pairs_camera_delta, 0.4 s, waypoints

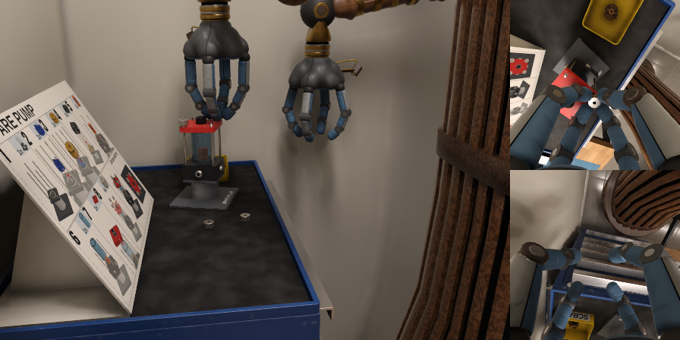R 149 -96 1190, 2 95 31, -43 28 -86, 62, tips 0 -40 179, 41 0 179, -1 41 178, -40 0 179. L -76 -124 1011, 2 95 31, 21 -30 93, 17, tips 0 18 180, 19 0 179, 0 -19 179, -17 0 180. Base. Camera 382, -2 -95 -31

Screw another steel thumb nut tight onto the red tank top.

R: position x=+0 y=+0 z=-1 rotation rx=+0.1 ry=+0.0 rz=+0.0 grip=+1 thumb thumb_x=+0 thumb_y=+0 thumb_z=+0 index index_x=+0 index_y=+0 index_z=+0 middle middle_x=+0 middle_y=+0 middle_z=+0 ring ring_x=+0 ring_y=+0 ring_z=+0 | L: position x=-1 y=+0 z=+1 rotation rx=+0.7 ry=+39.2 rz=+12.6 grip=-17 thumb thumb_x=+0 thumb_y=-13 thumb_z=-7 index index_x=-15 index_y=+0 index_z=-8 middle middle_x=+0 middle_y=+17 middle_z=-9 ring ring_x=+14 ring_y=+0 ring_z=-10 | base forward=+0 left=-1 turn_left=+0.0
